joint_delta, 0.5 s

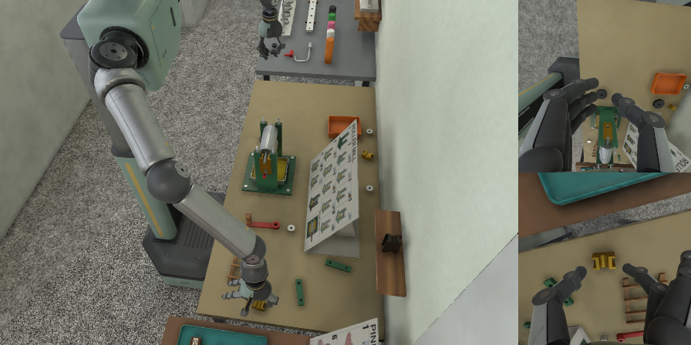R joints 68 53 -124 56 -38 14 -67, 467 -559 57, 0 -1 -100, -99 16 0, 54, tips 0 -37 145, 23 103 129, 0 35 147, -23 102 130. L joints 110 73 -122 125 -76 -2 -40, 391 366 324, 0 -1 -100, 100 0 0, 20, tips 0 20 145, 23 -18 147, 0 -18 147, -23 -18 147. Torso joints 919. Base. Camera 595 -995 1277, -13 61 -78, 99 15 -5

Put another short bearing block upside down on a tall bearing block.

R445453505420532530505499t500501500i500500500m500500500r500501499 L500500500500500500500501t500500500i500500500m500500500r500501500 B500500500
